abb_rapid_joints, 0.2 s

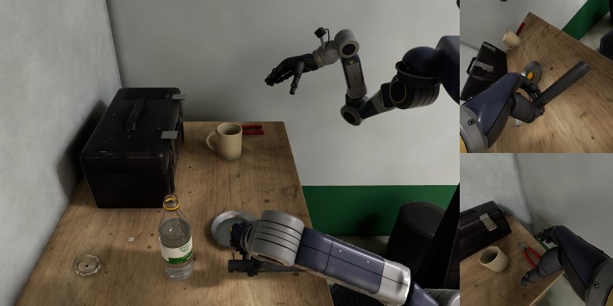R joints 74 55 -33 125 -128 101 -105, 440 -362 185, 56 43 -71, 60 -80 0, 96, tips 15 -10 124, 21 103 125, 4 103 125, -12 104 121, -28 103 103. L joints 44 73 -56 66 93 -93 -77, 567 244 53, 20 0 -98, 0 100 0, 20, tips 15 -28 124, 23 -63 125, 6 -63 125, -10 -40 60, -21 -39 54. Torso joints 478. Camera 617 720 663, -1 -82 -57, -100 1 0
T_ROB_R: MoveAbsJ [74.5,55.0,-32.9,125.2,-128.4,101.5,-105.4], vmax, fine, tool0;
T_ROB_R: g_MoveTo 96.0;
T_ROB_R: Set_thumb [15.1,-9.9,123.8];
T_ROB_R: Set_index [20.9,102.6,125.3];
T_ROB_R: Set_middle [4.0,103.3,125.4];
T_ROB_R: Set_ring [-12.2,103.9,121.2];
T_ROB_R: Set_little [-27.8,103.1,102.9];
T_ROB_L: MoveAbsJ [44.4,72.9,-55.6,65.6,92.9,-92.9,-76.6], vmax, fine, tool0;
T_ROB_L: g_MoveTo 20.1;
T_ROB_L: Set_thumb [15.4,-28.1,124.0];
T_ROB_L: Set_index [23.2,-63.4,125.4];
T_ROB_L: Set_middle [5.9,-63.0,125.2];
T_ROB_L: Set_ring [-9.6,-40.1,59.8];
T_ROB_L: Set_little [-21.1,-39.3,54.2];
Set_torso [477.6];

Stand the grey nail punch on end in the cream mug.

T_ROB_R: MoveAbsJ [74.5,55.0,-32.9,125.1,-128.3,101.5,-105.4], vmax, fine, tool0;
T_ROB_R: Set_thumb [15.2,-9.9,123.9];
T_ROB_R: Set_index [20.8,102.7,125.4];
T_ROB_R: Set_middle [4.1,103.4,125.4];
T_ROB_R: Set_ring [-12.2,104.1,121.2];
T_ROB_R: Set_little [-27.8,103.0,103.0];
T_ROB_L: MoveAbsJ [43.2,74.7,-53.4,70.7,93.0,-91.1,-73.0], vmax, fine, tool0;
T_ROB_L: g_MoveTo 5.5;
T_ROB_L: Set_thumb [18.3,-57.0,112.2];
T_ROB_L: Set_index [21.5,-48.4,120.1];
T_ROB_L: Set_middle [5.3,-48.3,118.8];
T_ROB_L: Set_ring [-9.7,-41.1,57.5];
T_ROB_L: Set_little [-21.1,-40.3,52.7];
